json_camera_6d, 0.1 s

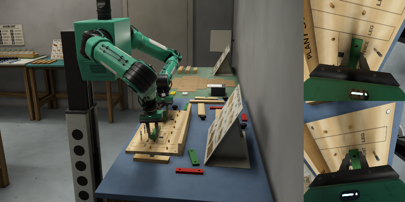R 8 169 1636, 12 95 28, -98 6 20, 29. L 68 84 1927, 3 96 28, -98 -2 18, 29. Base. Camera 681, -3 -96 -29
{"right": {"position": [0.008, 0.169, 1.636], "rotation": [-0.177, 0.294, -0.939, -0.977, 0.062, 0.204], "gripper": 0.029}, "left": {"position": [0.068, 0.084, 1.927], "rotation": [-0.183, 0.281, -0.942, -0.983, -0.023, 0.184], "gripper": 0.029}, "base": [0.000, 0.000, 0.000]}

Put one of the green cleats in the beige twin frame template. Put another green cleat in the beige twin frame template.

{"right": {"position": [0.009, 0.175, 1.638], "rotation": [-0.178, 0.295, -0.939, -0.977, 0.064, 0.205], "gripper": 0.016}, "left": {"position": [0.067, 0.090, 1.929], "rotation": [-0.183, 0.281, -0.942, -0.983, -0.023, 0.184], "gripper": 0.016}, "base": [0.000, 0.000, 0.000]}
